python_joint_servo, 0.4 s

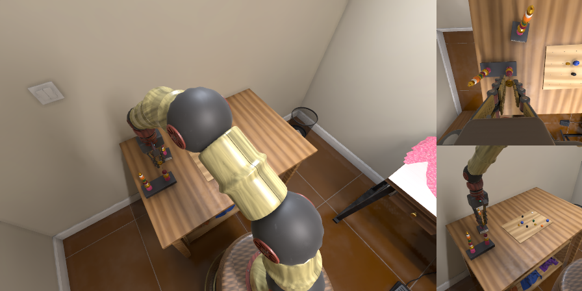R joints -34 24 29 78 0 48 12, 556 357 205, -1 0 -100, 38 -93 0, 17. Torso joints 256. Base. Camera 50 183 977, 57 -11 -81, -18 -98 0
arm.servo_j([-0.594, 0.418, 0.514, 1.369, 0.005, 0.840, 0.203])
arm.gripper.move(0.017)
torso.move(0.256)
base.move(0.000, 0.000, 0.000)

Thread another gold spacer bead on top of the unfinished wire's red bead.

arm.servo_j([-0.594, 0.428, 0.521, 1.368, 0.005, 0.824, 0.203])
arm.gripper.move(0.008)
